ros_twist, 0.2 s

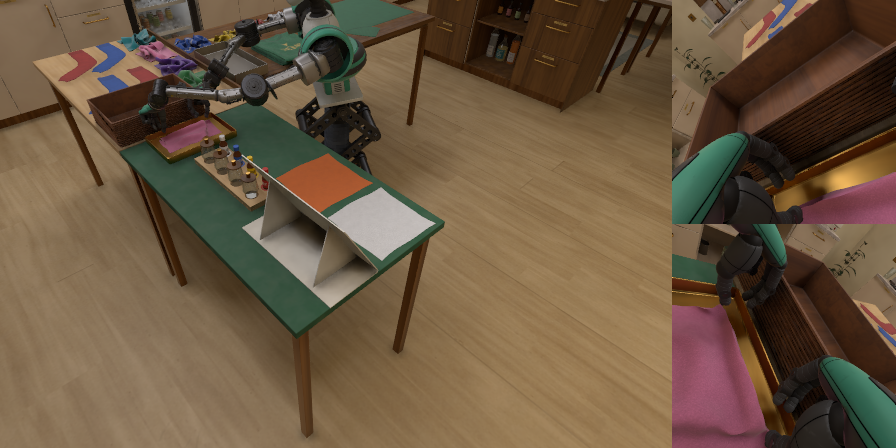R 560 86 878, 0 1 -100, 95 -30 0, 26, tips 15 26 124, 24 67 126, 6 68 125, -10 40 66, -22 39 60. L 712 178 882, 0 -1 -100, -67 74 0, 26, tips 15 -27 124, 24 -68 125, 6 -68 125, -10 -40 66, -21 -39 60. Base. Camera 295 1761 1792, -13 -71 -69, -99 17 2

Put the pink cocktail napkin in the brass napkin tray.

right_twist: {linear: {x: -0.011, y: 0.007, z: 0.070}, angular: {x: 0.00, y: 0.00, z: 0.00}}
right_gripper: {position: 0.026}
right_thumb: {thumb_x: 0.000, thumb_y: 0.000, thumb_z: 0.000}
right_index: {index_x: 0.000, index_y: 0.000, index_z: 0.000}
right_middle: {middle_x: 0.000, middle_y: 0.000, middle_z: 0.000}
right_ring: {ring_x: 0.000, ring_y: 0.000, ring_z: 0.000}
right_little: {little_x: 0.000, little_y: 0.000, little_z: 0.000}
left_twist: {linear: {x: -0.008, y: 0.008, z: 0.063}, angular: {x: 0.00, y: 0.00, z: 0.00}}
left_gripper: {position: 0.026}
left_thumb: {thumb_x: 0.000, thumb_y: 0.000, thumb_z: 0.000}
left_index: {index_x: 0.000, index_y: 0.000, index_z: 0.000}
left_middle: {middle_x: 0.000, middle_y: 0.000, middle_z: 0.000}
left_ring: {ring_x: 0.000, ring_y: 0.000, ring_z: 0.000}
left_little: {little_x: 0.000, little_y: 0.000, little_z: 0.000}
cmd_vel: {linear: {x: 0.000, y: 0.000}, angular: {z: 0.00}}
